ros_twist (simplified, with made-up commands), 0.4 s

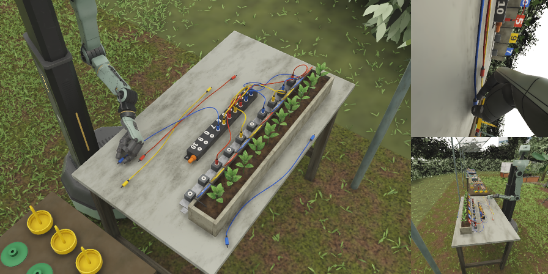R -58 -456 818, -82 -29 -50, 32 -95 2, 7, tips 20 37 149, 21 74 150, 8 52 90, -13 48 80. Base. Camera -380 -1541 2270, 36 52 -77, 83 -56 0

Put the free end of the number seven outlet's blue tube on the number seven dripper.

twist: {linear: {x: 0.001, y: 0.001, z: -0.018}, angular: {x: -0.01, y: 0.01, z: -0.02}}
gripper: {position: 0.000}
thumb: {thumb_x: 0.000, thumb_y: 0.026, thumb_z: -0.006}
index: {index_x: 0.002, index_y: -0.018, index_z: -0.004}
middle: {middle_x: 0.000, middle_y: -0.001, middle_z: -0.007}
ring: {ring_x: 0.000, ring_y: 0.000, ring_z: -0.008}
cmd_vel: {linear: {x: 0.000, y: 0.000}, angular: {z: 0.000}}
